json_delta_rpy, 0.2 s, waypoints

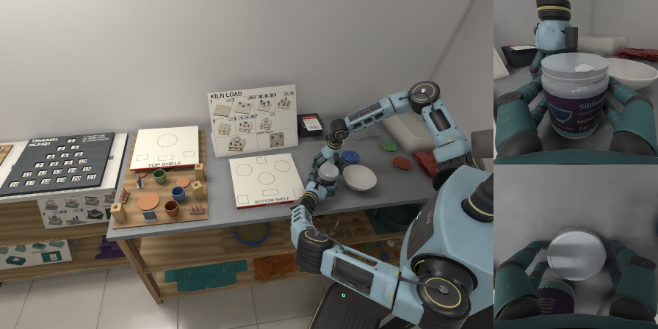R 472 -328 14, 0 0 -100, -72 -69 0, 96, tips 19 -56 131, 19 56 131, -19 57 131, -19 -56 131. L 439 -222 51, -6 -99 -9, -100 6 0, 77, tips 19 45 131, 19 -47 131, -19 -47 131, -19 45 131. Base. Camera 302 613 918, 38 -58 -72, -83 -56 2

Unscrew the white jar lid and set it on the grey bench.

{"right": {"position": {"x": 0.4, "y": 0.3, "z": 2.0}, "grip": 0.85, "thumb": {"thumb_x": -0.2, "thumb_y": 0.7, "thumb_z": 0.1}, "index": {"index_x": 0.0, "index_y": -1.0, "index_z": 0.0}, "middle": {"middle_x": 0.0, "middle_y": -1.0, "middle_z": 0.0}, "ring": {"ring_x": 0.0, "ring_y": 0.8, "ring_z": 0.0}}, "left": {"position": {"x": 0.0, "y": -0.4, "z": 0.0}, "rotation": {"roll": 0.0, "pitch": 0.1, "yaw": 0.0}, "grip": 0.56, "thumb": {"thumb_x": 0.0, "thumb_y": -26.2, "thumb_z": -3.7}, "index": {"index_x": 0.0, "index_y": 39.5, "index_z": -7.0}, "middle": {"middle_x": 0.0, "middle_y": 39.5, "middle_z": -7.0}, "ring": {"ring_x": 0.0, "ring_y": -38.1, "ring_z": -7.1}}, "base": {"forward": 0.0, "left": -0.2, "turn_left": 0.0}}
